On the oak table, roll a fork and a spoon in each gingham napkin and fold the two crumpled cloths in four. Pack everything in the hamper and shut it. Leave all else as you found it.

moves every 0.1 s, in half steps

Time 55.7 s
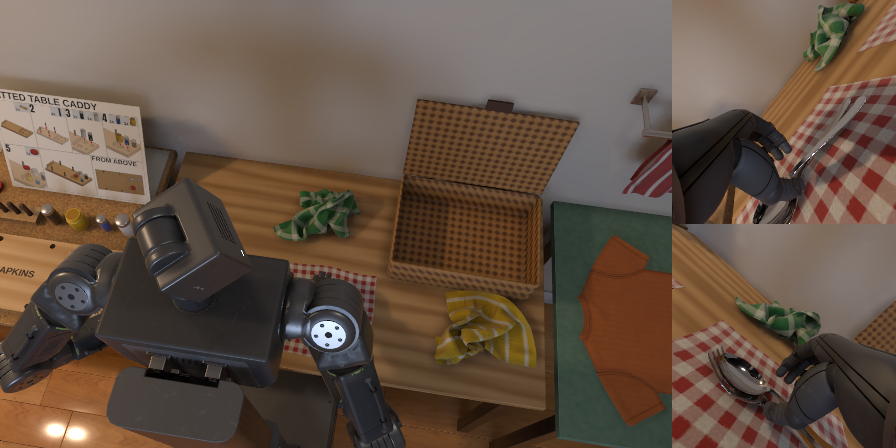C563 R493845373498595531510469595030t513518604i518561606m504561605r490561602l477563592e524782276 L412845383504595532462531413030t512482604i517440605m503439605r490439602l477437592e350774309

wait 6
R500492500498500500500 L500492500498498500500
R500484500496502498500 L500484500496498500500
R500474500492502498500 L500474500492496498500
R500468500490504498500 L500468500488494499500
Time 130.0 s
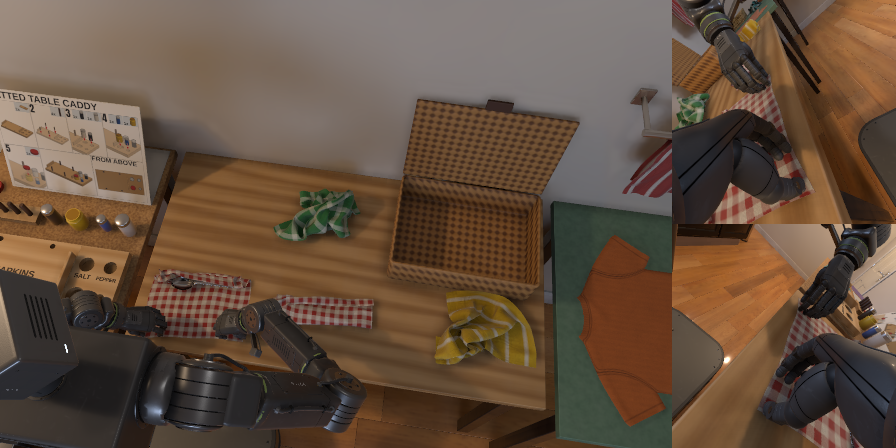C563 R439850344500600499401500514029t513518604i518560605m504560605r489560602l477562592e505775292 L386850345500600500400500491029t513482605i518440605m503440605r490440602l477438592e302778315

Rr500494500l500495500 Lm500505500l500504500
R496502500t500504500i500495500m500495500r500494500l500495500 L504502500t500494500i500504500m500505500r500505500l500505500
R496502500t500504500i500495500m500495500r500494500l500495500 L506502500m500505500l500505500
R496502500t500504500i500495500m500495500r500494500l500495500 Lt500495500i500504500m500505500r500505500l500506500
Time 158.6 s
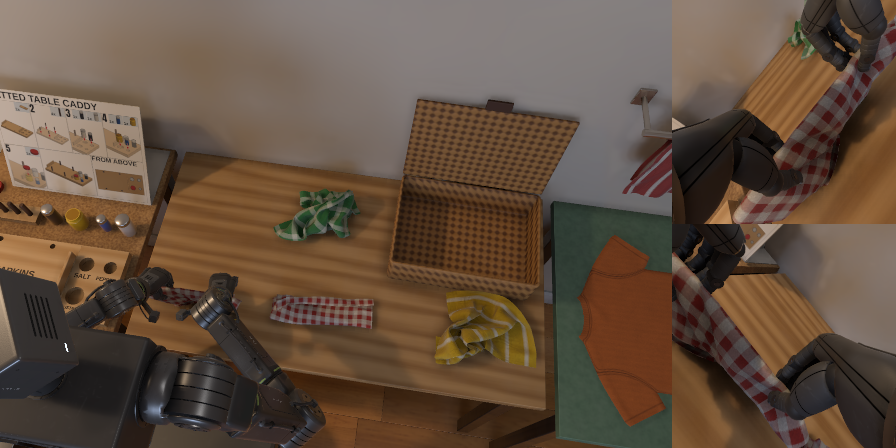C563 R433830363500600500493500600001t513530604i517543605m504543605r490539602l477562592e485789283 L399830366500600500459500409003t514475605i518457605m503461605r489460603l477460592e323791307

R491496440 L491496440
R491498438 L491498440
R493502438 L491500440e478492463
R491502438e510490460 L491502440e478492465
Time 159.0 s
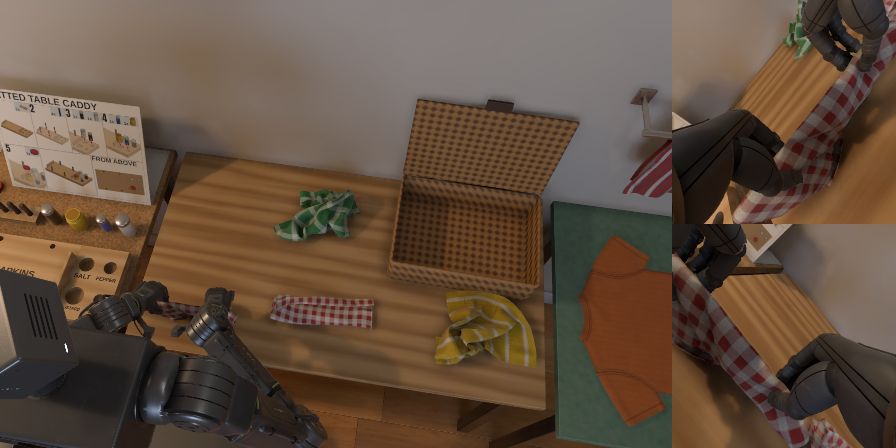C563 R432830354500600500494500600001t513530604i517543605m504543605r490539602l477562592e486788276 L397830357500600500459500409003t514475605i518458605m503461605r489460603l477460592e320791300

R491502438 L491502442
R491504438 L491504442
R491504440 L491504442
R491504440 L492504444
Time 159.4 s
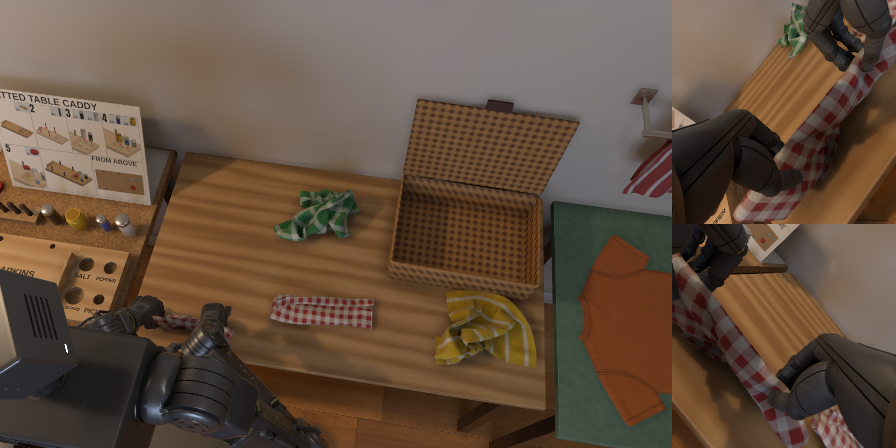C563 R431831344500600500493500600001t513530604i517543605m504543605r490539602l477562592e488786269 L396831347500600500459500409003t514475605i518458605m503461605r489459603l477460592e317789295

R492502444 L492502446
R494502452 L492502454
R494502462 L494502462
R497502474 L497502474
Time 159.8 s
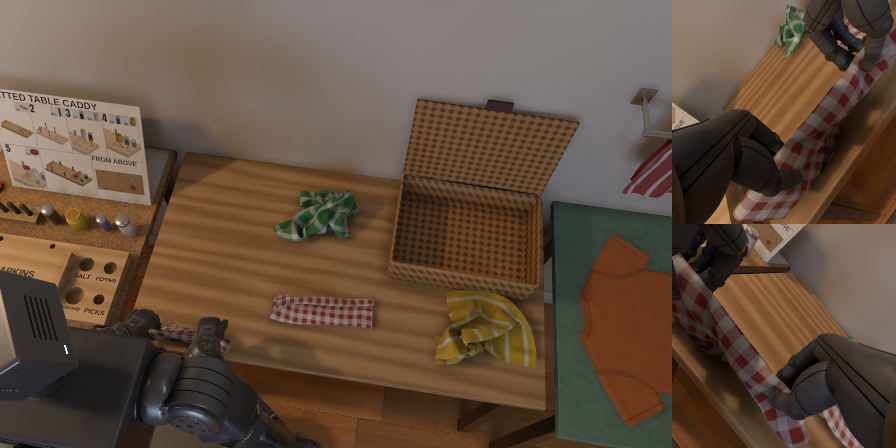C563 R429831336500600500493500600001t513530604i517543605m504543605r490539602l477562592e488784263 L395831340500600500459500409003t514475605i518458605m503461605r489459603l477460592e315788289

R497502484
hold
hold
hold
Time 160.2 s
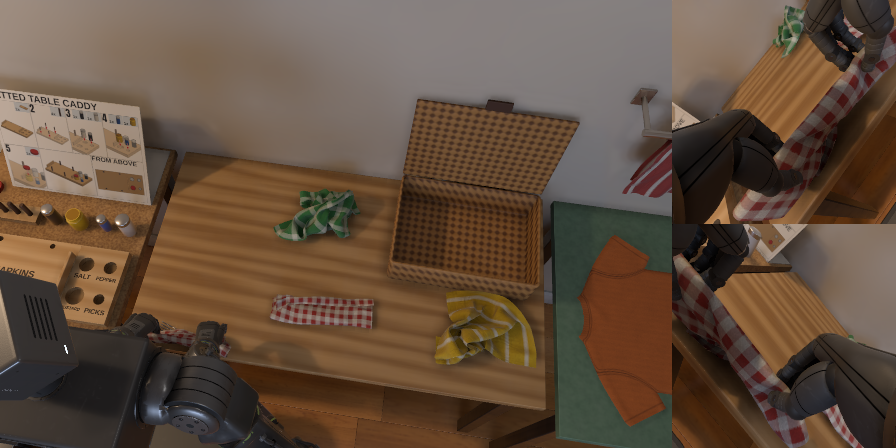C563 R429831334500600500493500600001t513530604i517543605m504543605r490539602l477562592e488784261 L395832338500600500459500409003t513475605i518458605m503461605r489459603l477460592e315787288

hold
hold
R500500500
L498500502
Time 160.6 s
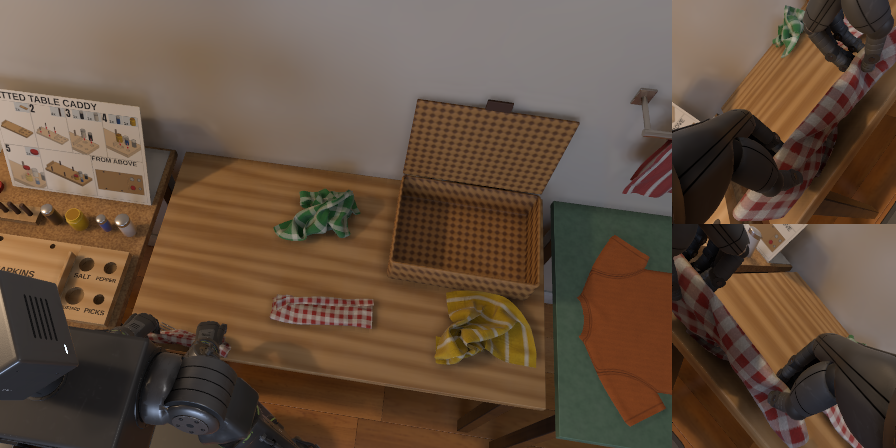C563 R429831334500600500493500600001t513530604i517543605m504543605r490539602l477562592e488784261 L395832338500600500459500409003t513475605i518458605m503461605r489459603l477460592e315787288

hold
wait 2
R500500500 L500500500
R500504502 L500504502
R502510504 L500510504
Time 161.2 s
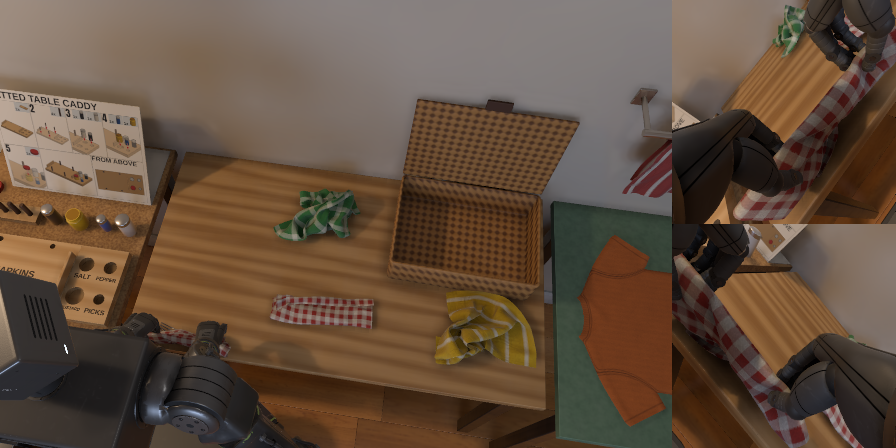C563 R429832334500600500493500600001t513530604i517543605m504543605r490539602l477562592e488784261 L395832338500600500459500409003t513475605i518458605m503461605r489459603l477460592e315787288

R502516508 L500516508
R503522512 L500520510
R503524514 L501522512502500498500
R503524514504500498500 L501522514504500498500
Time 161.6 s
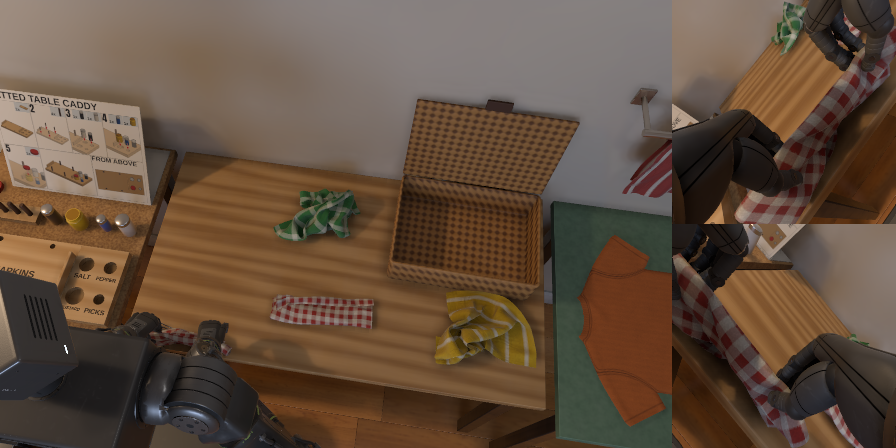C563 R430835336500600500493500600001t513530604i517543605m504543605r490539602l477562592e488784262 L395835340500600500459500409003t513475605i518458605m503461605r489459603l477460592e315788289

R503520514510500498500t500504499 L501520516510498498500
R503518514516500497500t500503499 L503518518516498497500
R501518516520500497500t500504499 L503516518520498497500
R503516516520500497500t500505499i500496499 L503516516522500497500
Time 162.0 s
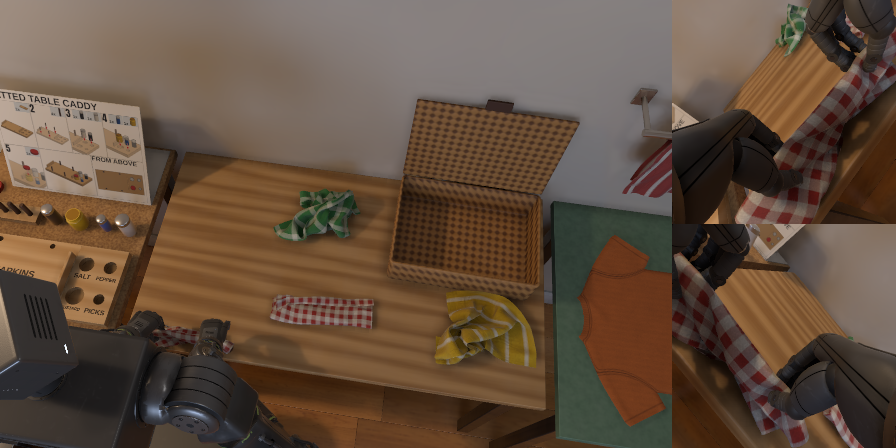C563 R430838339501600506493494600001t513530604i518543605m504543605r490539602l477562592e486785262 L395838343501600507459507409003t513475605i518458605m503461605r489459603l477460592e316788288

R503516516522500497500t500506498m500498499 L501516516522500497500
R503516516522500497500t500507498i500494498e494500492 L501516518522500497500
R503516516522500497500 L501516518520500497500
R501516516522500497500t500507498i499494498 L503516518522500497500
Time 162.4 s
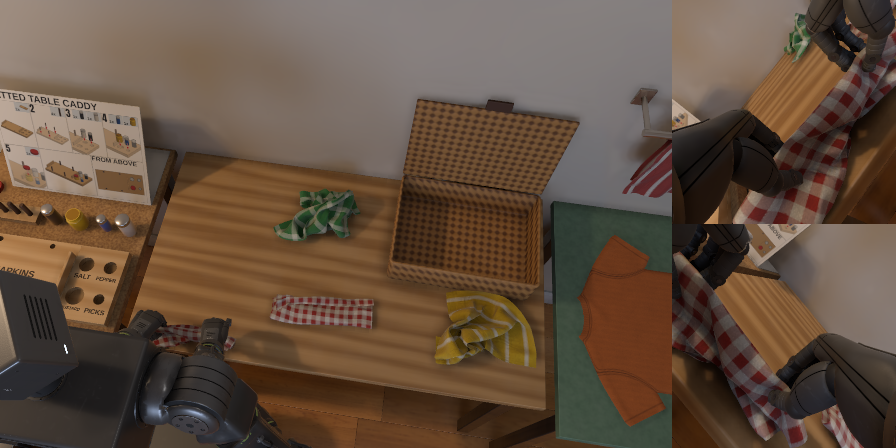C563 R430840342503598518493482598000t514530604i518543606m504543605r490539602l477562592e485785261 L396841346503598518459518411003t513475605i518458605m503461605r489459603l477460592e317788286

R503516516522500497500t500509497m500497499 L503514518522500497500r501504498
R503516516522500497500t500510497i499493497 L503516518522500497500
R503516516522500497500t500509497 L501516516522500495500
R503516516522500497500t500510497i499492497m500497499 L501516516520500495500e510504496
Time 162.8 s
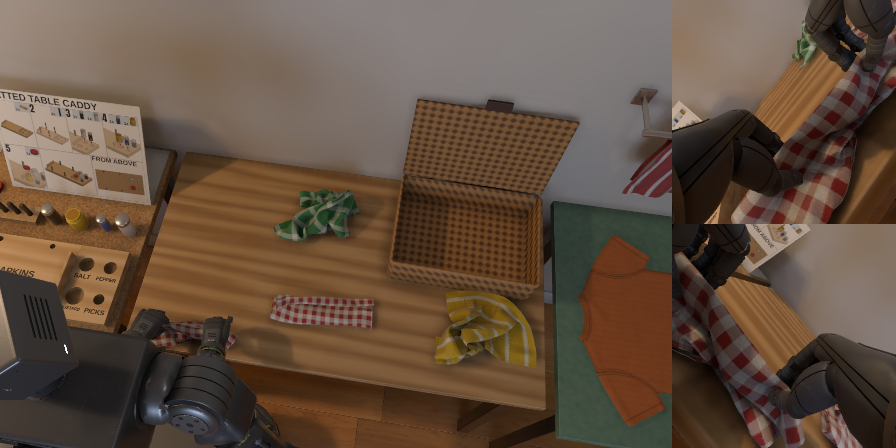C563 R431843345504595530493471595000t514531604i518543606m503543605r490539602l477562592e482786259 L396843349504595530459529413003t513475605i518458605m503461605r489459603l477460592e319788285

R501518516522500497500 L503516518520500495500e512504497
R501518516520500497500 L503516518520500497500r501503498e514506499
R501518516 L503516518516500497500
R501518516508500500500t500507498i499494498 L503516516
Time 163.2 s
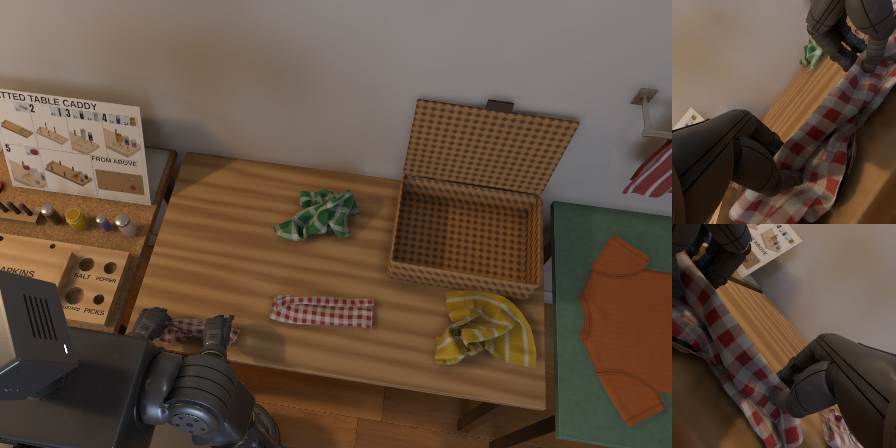C563 R431846348506592540493461592000t513531604i518543606m503542605r490539602l477562592e479787258 L397846352506591540460539417003t513475605i518458605m503461605r490459603l477460592e321789284

R503514514t500504499i500495498m500498499 L501514514
R502512510 L500510510r500502499
Rt500506498 L500508506
Rt500508498i499494498m500498499
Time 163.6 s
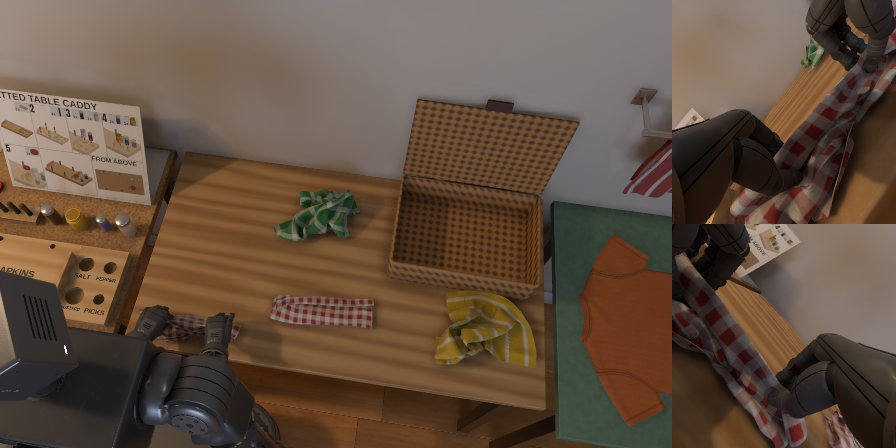C563 R431847350506591542493459591000t513529604i518542605m503542605r490539602l477562592e478788259 L397848354507591542460541418003t513475605i518458605m503461605r490460602l477460592e322790285

R500506502
hold
hold
hold
R500504502496500500500i499494498 L500498500496500500500
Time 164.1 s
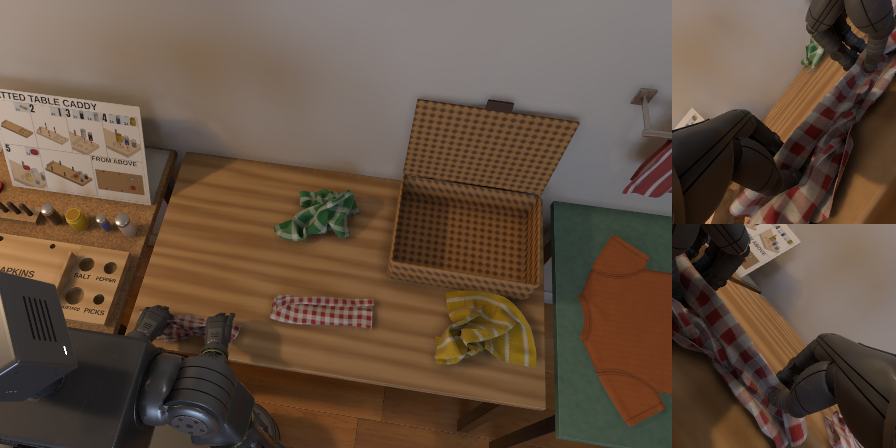C563 R431847350506591542493459591000t513530604i518543606m503542605r490539602l477562592e478788259 L397848354507591542460541418003t513475605i518458605m503461605r489460602l477460592e322790285

R500502500492500500500t500501499i500501500m500505501r499507501l500502500 L500496500492500502500t500491498i500498500m500495501r499494501l498494501
R502500500488500501500t499490500i500514501m500514501r499517502l500505500 L500496500490500502500t499506500i501487502m500484502r499482502l497481502
R500498498486500501500t499482500i500523500m501524501r499527500l500506500 L500494498488500503500t499516500i500477501m500474502r499472501l500471500
R500496498486500503500t499480501i500522499m501518500r500523499l500505500 L500494498486500501500t499519499i499477499m500474500r500480500
